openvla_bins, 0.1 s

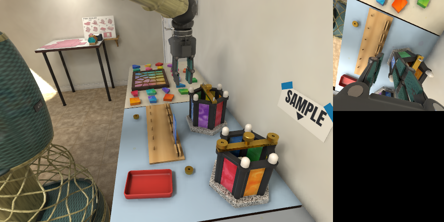R 62 -126 712, 4 85 53, 98 -14 14, 36. Camera 480, -5 -84 -53

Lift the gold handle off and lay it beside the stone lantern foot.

144 124 122 128 131 130 82
